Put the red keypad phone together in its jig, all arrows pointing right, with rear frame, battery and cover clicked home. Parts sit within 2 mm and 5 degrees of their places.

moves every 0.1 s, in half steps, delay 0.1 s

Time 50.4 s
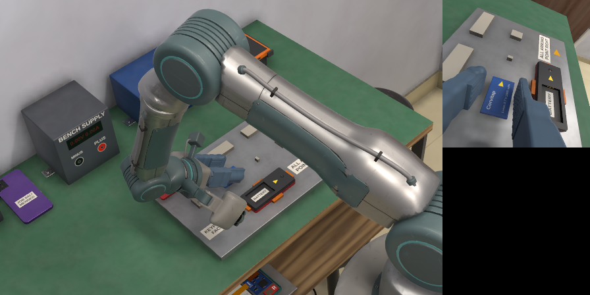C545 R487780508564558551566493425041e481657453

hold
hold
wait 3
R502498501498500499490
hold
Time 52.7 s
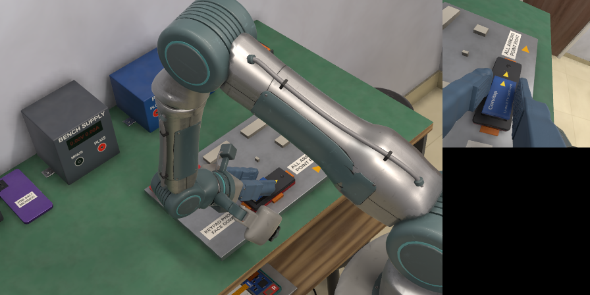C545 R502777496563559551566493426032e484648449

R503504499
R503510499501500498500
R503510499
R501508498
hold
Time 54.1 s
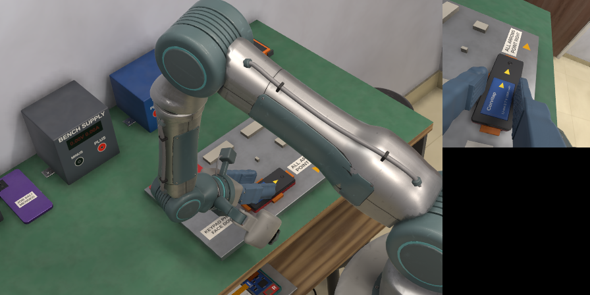C545 R502779496564558551566492426039e483650449

R500486500503500504500
R491492504508500506500
R483496512515500510500
R480500512517500511500
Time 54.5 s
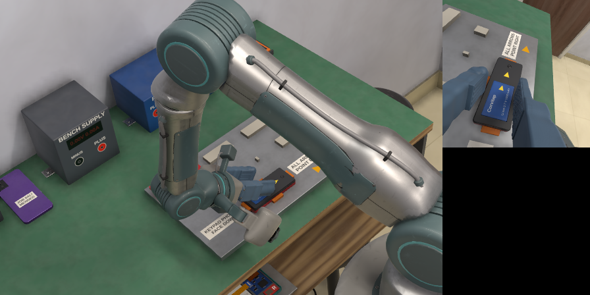C545 R501777496562558553566497425039e483648448

R485502508513500509500
R492504503506500505500
hold
hold
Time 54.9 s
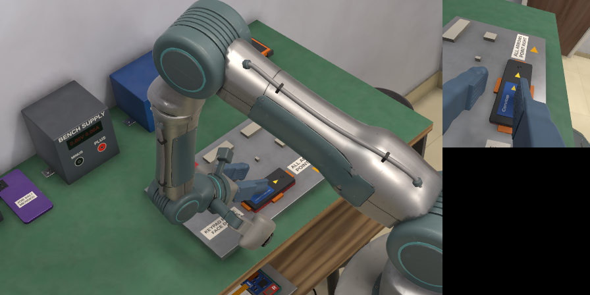C545 R498778498559557557566507425039e482650448

hold
R502502501
R500508500
R500510500
R502508501
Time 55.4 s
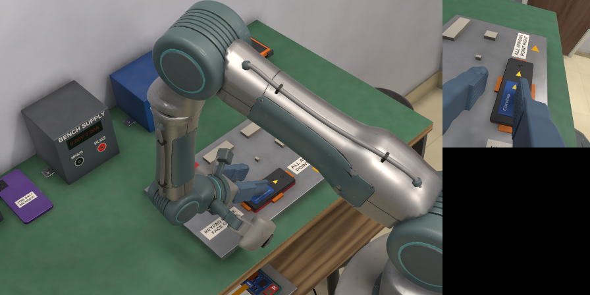C545 R498779498559557557566506425039e482651448

R502510501
R504514502
hold
hold
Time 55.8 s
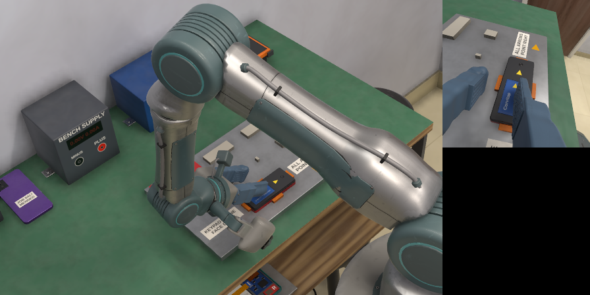C545 R498780498559556558566506425039e481652448

R502502501498500504519
R500492500
R497482501
R493474501
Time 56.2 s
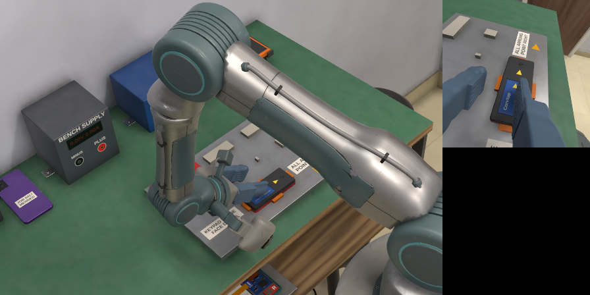C545 R498779498559557557566506425058e482650448

R478474504500500500500
R455478509496500498500
R431486517496500496500
R419492519496500496500
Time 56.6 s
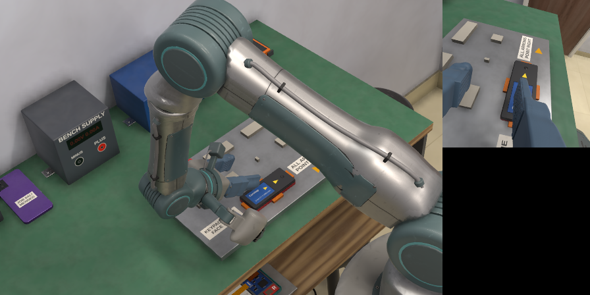C545 R491775500559558556566505425058e482649446

R413498521496500496500
R413498521496500496500
R413500521496498494500
R419500519496498494500
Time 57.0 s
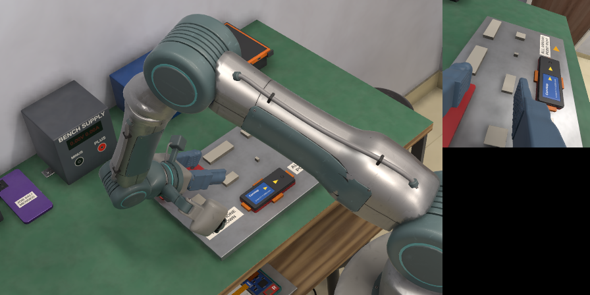C545 R473774504562557554566499425058e477658445

R436508515497500496500
R459512511499500497500
R481510506
R495504502500498500500
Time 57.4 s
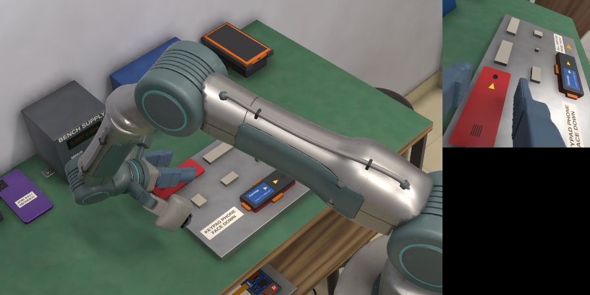C545 R460777507564556553566496425058e473667446

hold
hold
hold
hold
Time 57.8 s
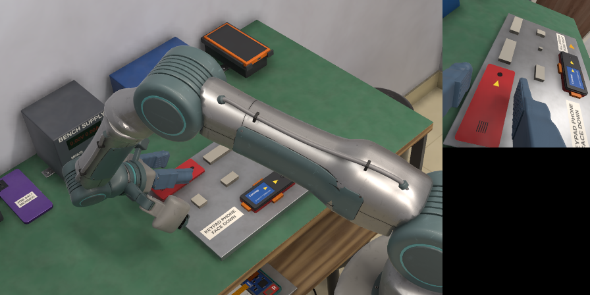C545 R460777507564556553566496425058e473667445

R502504501
R504512502
R504516502
R502514501
R500510500
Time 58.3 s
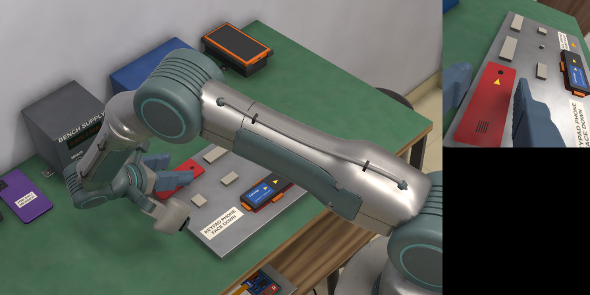C545 R460780508564556553566496425058e472669446

R500506500
R502502501
hold
hold
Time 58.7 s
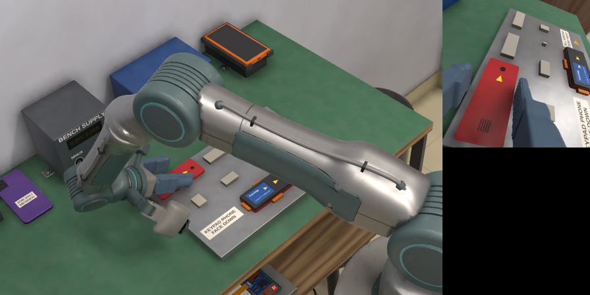C545 R460781508564556553566496425058e472670446

hold
hold
R503498499500500500490
hold
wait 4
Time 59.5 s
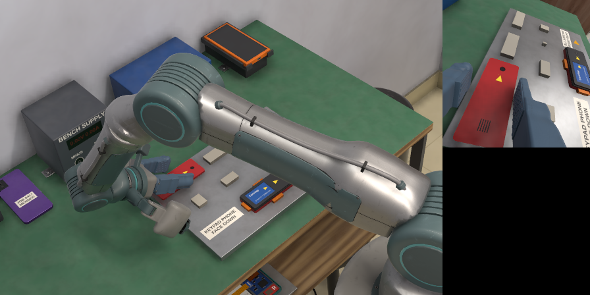C545 R460781508564556553566496425049e472670446

R503496499
R503484499
R510472498
R530462493499500502500
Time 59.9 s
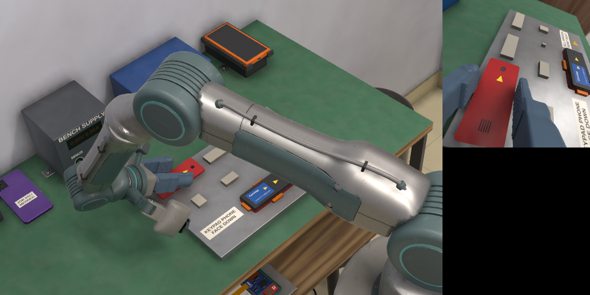C545 R460779508564556553566496425049e473668446

R557462489
R588474482
R607490478
R617498476
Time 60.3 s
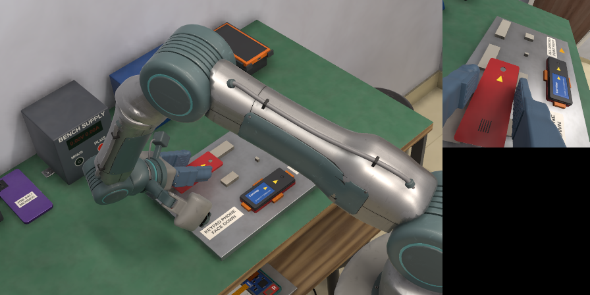C545 R476774504563556553567496426049e478655446

R618498475
R618500475
R613504476
R588514482
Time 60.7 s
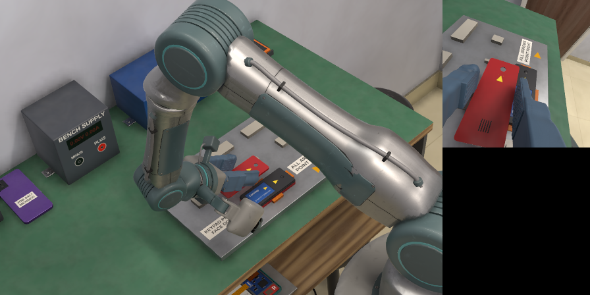C545 R500775499563557553567496426049e485647449

R558522487
R528518494501502498500
R511506496
hold
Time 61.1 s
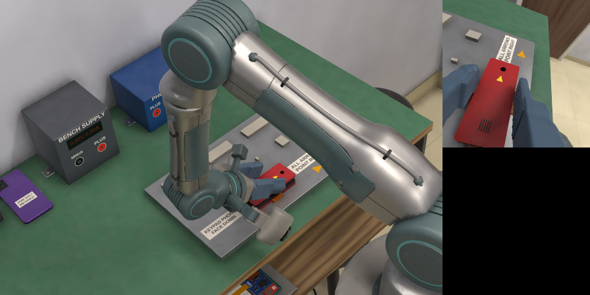C545 R507778498563556553566496425049e485649451

hold
R501504498
R500512500498502499500
R500512500
R503508499
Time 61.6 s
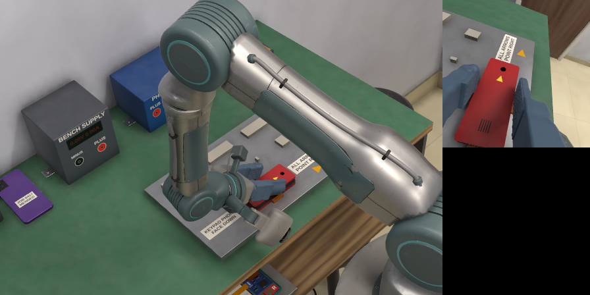C545 R507780498564556552566495425049e484651452

hold
hold
hold
R501498498500500500506
hold
